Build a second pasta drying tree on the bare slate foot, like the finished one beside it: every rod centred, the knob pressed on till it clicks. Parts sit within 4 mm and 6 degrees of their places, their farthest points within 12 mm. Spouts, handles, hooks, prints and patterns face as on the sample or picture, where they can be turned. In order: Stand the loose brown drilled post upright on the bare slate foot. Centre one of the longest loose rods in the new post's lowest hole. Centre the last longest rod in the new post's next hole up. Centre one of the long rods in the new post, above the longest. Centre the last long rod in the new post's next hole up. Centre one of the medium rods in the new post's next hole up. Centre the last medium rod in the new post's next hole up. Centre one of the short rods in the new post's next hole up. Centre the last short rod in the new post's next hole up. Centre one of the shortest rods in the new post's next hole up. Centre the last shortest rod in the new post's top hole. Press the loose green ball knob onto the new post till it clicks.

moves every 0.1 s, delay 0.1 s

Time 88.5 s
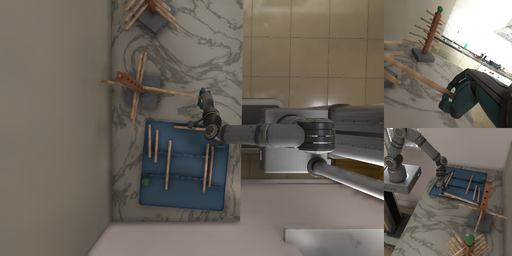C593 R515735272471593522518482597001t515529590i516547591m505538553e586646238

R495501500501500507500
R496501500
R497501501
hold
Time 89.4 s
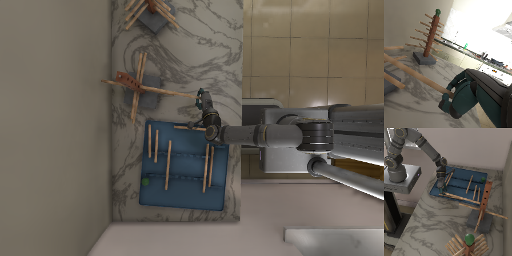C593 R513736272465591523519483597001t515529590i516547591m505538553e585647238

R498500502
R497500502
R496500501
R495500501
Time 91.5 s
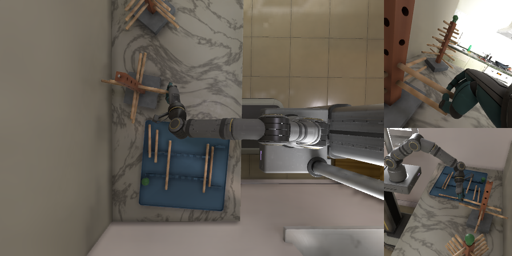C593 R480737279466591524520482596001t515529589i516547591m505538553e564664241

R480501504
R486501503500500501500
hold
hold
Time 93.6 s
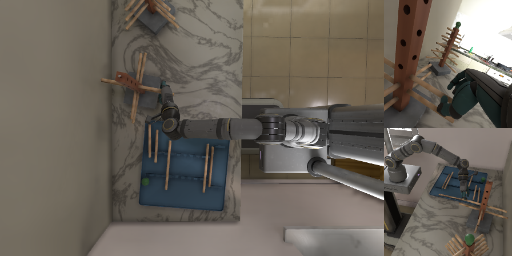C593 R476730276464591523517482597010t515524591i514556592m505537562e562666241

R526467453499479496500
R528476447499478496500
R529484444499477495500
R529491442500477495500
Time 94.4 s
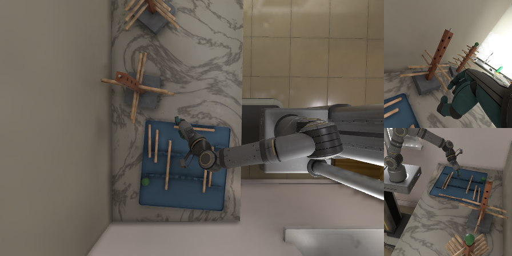C593 R494718239466594503464484592010t515524591i514556592m505537562e588645235

R527513442501478496500
R527516443501478496500
R526520444501477496500
R525523445501477496500
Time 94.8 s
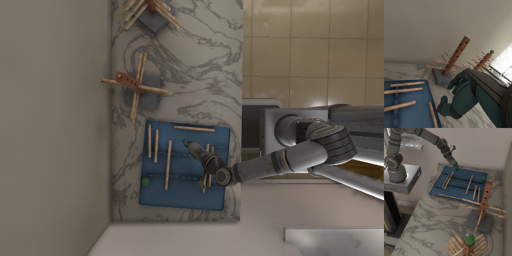C593 R504723218470595496441485579010t515524591i514556592m505537562e595642233

R524527446502477496500
R524530447502478496500
R523532448502478496500
R522535450502478497500
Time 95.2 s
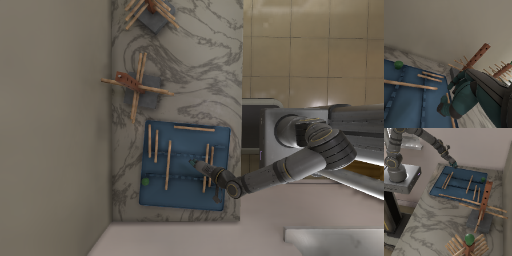C593 R513732199477597491421486560010t515524591i514556592m505537562e594643230

R521538451502477497500
R520542454503477497500
R517544458503478498500
R514544464502480498500
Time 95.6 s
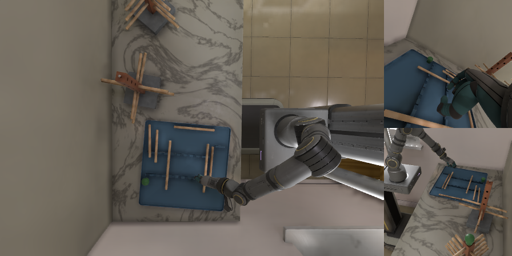C593 R520746182483598489407488535010t515524591i514556592m505537562e587647225

R510542472502482498500
R507536481501485499500
R504529488501489499500
R502521494501492500500
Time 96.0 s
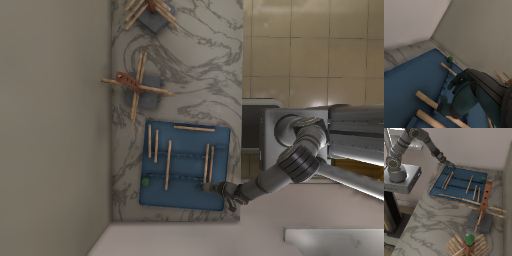C593 R523760172487599489402489515010t515524591i514556592m505537562e578654219

R500515498501495500500
R499509500500497500500
hold
hold
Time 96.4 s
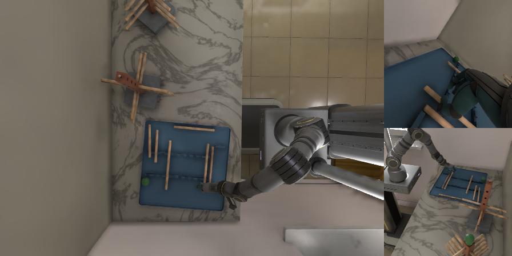C593 R524765171488599489401489509010t515524591i514556592m505537562e574658217

hold
R498509501500499500500
R497518502
R496524502
R497522501
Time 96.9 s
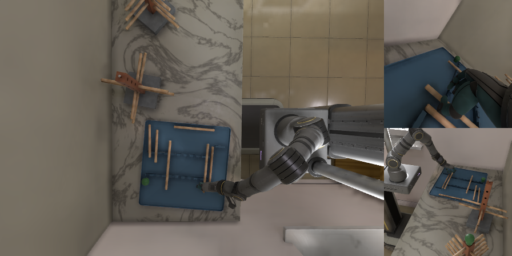C593 R523768171488599489401489508010t515524591i514556592m505537562e572660216

R499514501
hold
hold
hold
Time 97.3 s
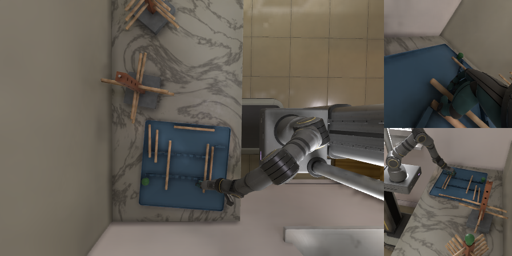C593 R523774171488599489401489508010t515524591i514556592m505537562e569664215

Rt500502500i500497500
Rt500504500i501495500
hold
Ri501495500
Ri500495500
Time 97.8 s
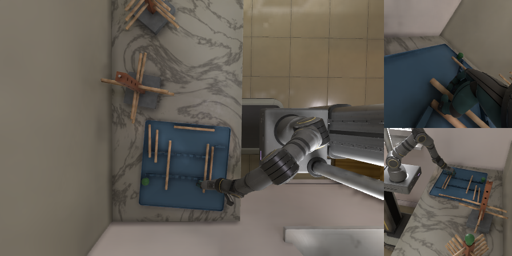C593 R523774171488599489401489508005t515527591i515551592m505537562e569664215

R499500501t500497499i500495500
Rt500501498i500497498
Rt501509495i502492495m500500498
Rt502517492i503487491m500500497
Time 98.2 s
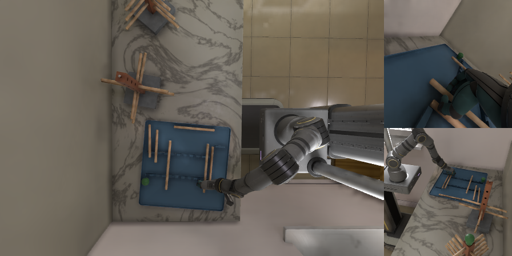C593 R523774171488599489401489508004t515526590i515547591m505537562e569664215

Rt502517491i503486491
R500497501t502517491i503484490m500500497
R501488501t502517491
R500475501m500500497
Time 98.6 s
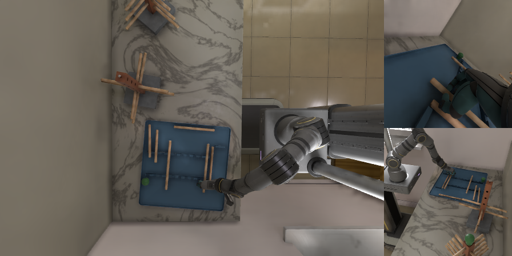C593 R523774171488599489401489508000t515529589i516547591m505537559e569664215

R494462503500500503500
R484453507501501505500
R470452513501502508500i503484488m500500498
R457455517501502509500
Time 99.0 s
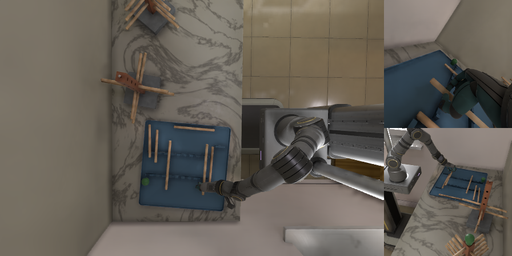C593 R519761172484598489402485509000t515529590i516547592m505537556e575657217

R448462521501502510500
R444468523501502510500m500500498
R441473525501502510500
R440477526501501510500
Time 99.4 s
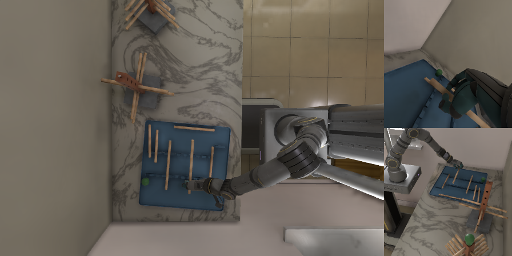C593 R502748179473596491404474511000t515529590i516547591m505537554e578653222

R440479527501501510500
R439481528501502510500
R440482529501502510500
R440483529501502510500
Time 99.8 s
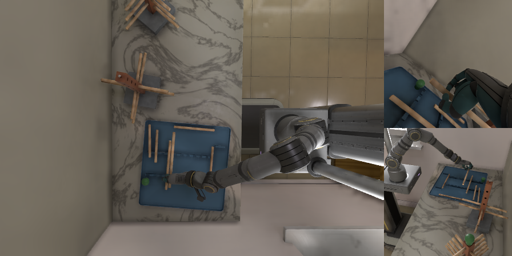C593 R480741188462592493408463512000t515529590i516547591m505537553e573656224

R440484531501502510500
R440485532501502510500
R441486534501501510500e476527511
R443487537502501510500e476530513
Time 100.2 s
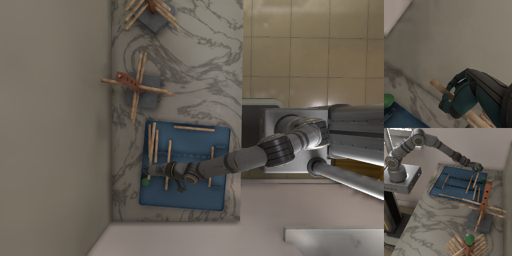C593 R459735199452587495413453513000t515529590i516547591m505537553e566663226

R446488540502501510500
R451489544501502510500
R461491545501502510500
R473494544501502508500
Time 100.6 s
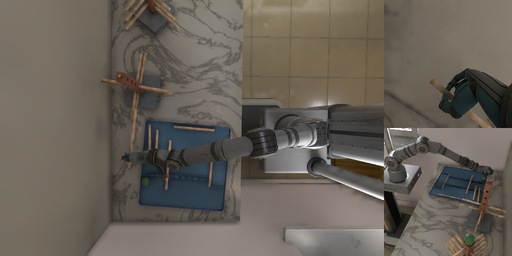C593 R440731213442581498419443514000t515529590i516547591m505537553e558673231

R486496538501501506500
R495497530500500504500
R500499522500500503500
R502499515
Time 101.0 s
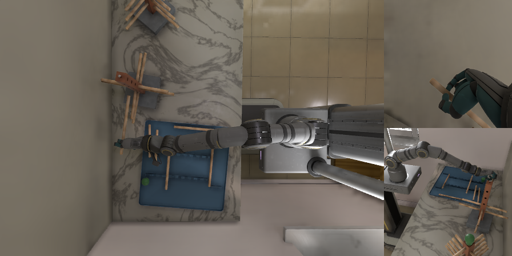C593 R435730226437577500423437514000t515529590i516547591m505537553e556678237

hold
hold
hold
hold
R501501505500503500500
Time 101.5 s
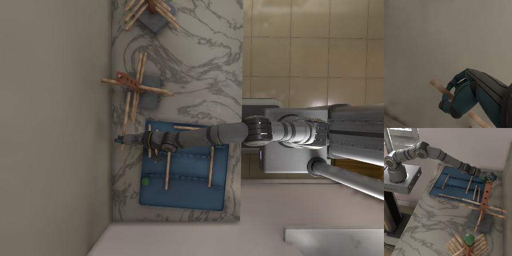C593 R436729229436577500424436514000t515529590i516547591m505537553e556677240

R502502508500505500500t503517491i503483487m500501499
R502501509
R501500507
R501499506
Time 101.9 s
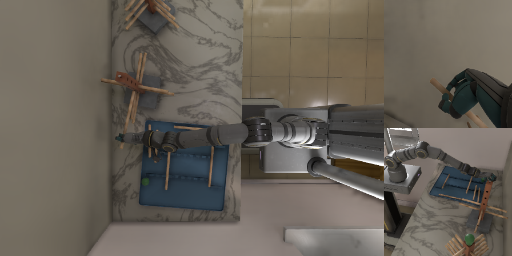C593 R436730231436577502425436517001t515529590i516547591m505538553e556677239

R501500505
R501500505
R501499505
R501499506
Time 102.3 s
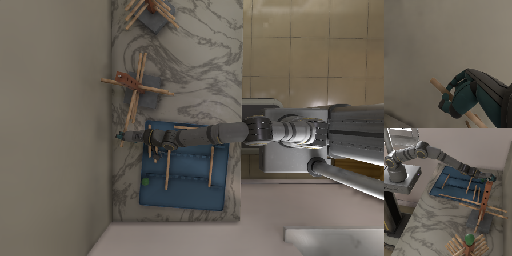C593 R436730232436577503425436517001t515529590i516547591m505538553e556677240

R501499506
hold
hold
hold
R500499499
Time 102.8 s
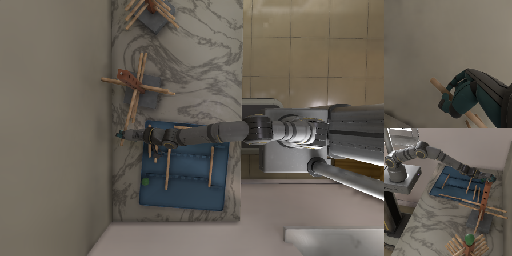C593 R437730234436577503425436517001t516529590i516547591m505538553e557676241

R500499497
R500498496500499500500
R501496497500497500500
R501495499500495500500
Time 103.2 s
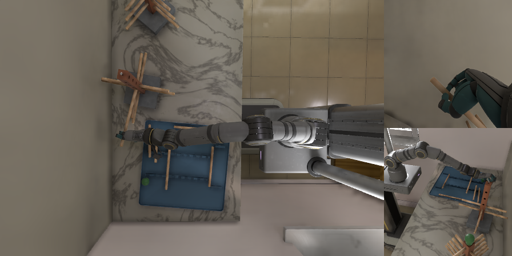C593 R436730233436577502425436517001t516529590i516547591m505538553e556676240

R502495500500495500500
R501497501
R501498501500498500500
hold
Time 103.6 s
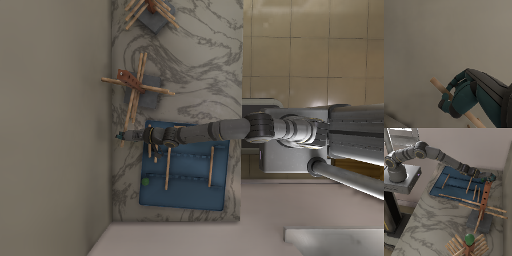C593 R437729232436577499424436513001t516529590i516547591m505538553e557676243

hold
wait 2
R500500499501500500500
R500500499502500500500
hold
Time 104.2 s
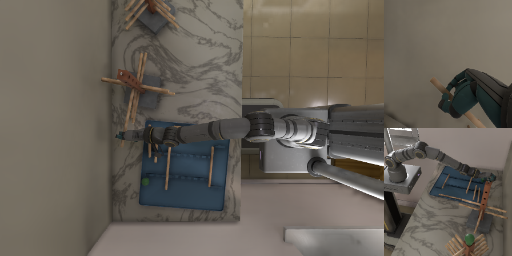C593 R437728232436577499424436512001t516529590i516547591m505538553e557675243

R500499502
R500499504
R501499505
R501500505
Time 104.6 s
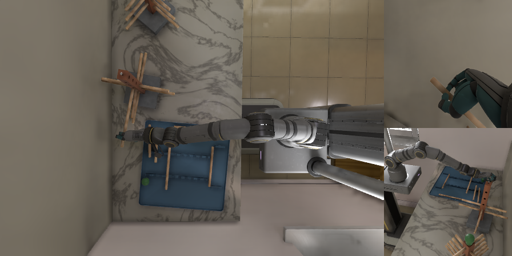C593 R437728233436577500424436511001t516529590i516547591m505538553e557675243

R501500505
R501500506
R501500506
hold
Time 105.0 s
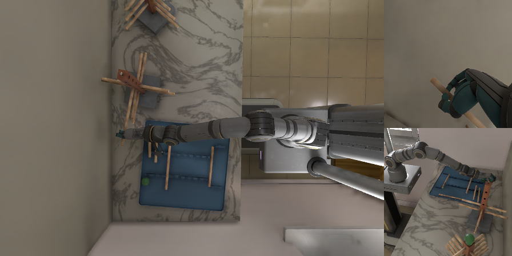C593 R437729234436577500424436511001t516529590i516547591m505538553e557675244

R501499503
Rt501516491i504483486
hold
hold
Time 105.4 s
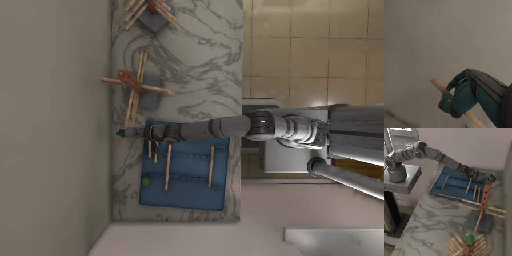C593 R437729235436577500424436511001t516529590i516547591m505538553e558675245

R503500514
R506501529501500499500
R509501545
R510501553501499500500
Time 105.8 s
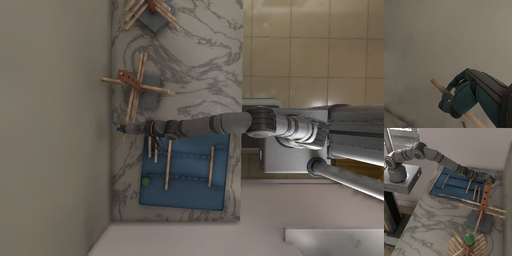C593 R439729241436577501424436511001t516529590i516547591m505538553e558675247

R511502554501499500500
R510502550
R508502540501500500500
R506501531501500500500
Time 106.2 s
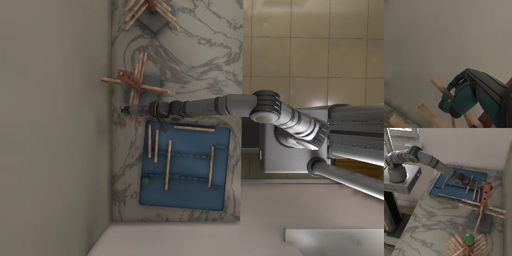C593 R442730259436577501423436510001t516529590i516547591m505538553e562674259

R504500521
R503500515
hold
hold
